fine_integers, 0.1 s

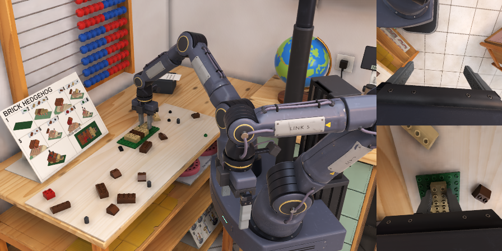R 292 -676 36, 0 0 -100, -72 70 0, 30. L 241 269 338, 0 0 -100, 0 100 0, 110. Base. Camera 564 1016 1021, -23 -83 -50, -97 26 1
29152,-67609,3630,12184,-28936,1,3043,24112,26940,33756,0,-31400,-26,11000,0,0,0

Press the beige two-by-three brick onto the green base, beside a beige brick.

29134,-67551,2999,12195,-28936,-12,0,24076,27004,33749,-1,-31406,-12,11000,5,-3,5
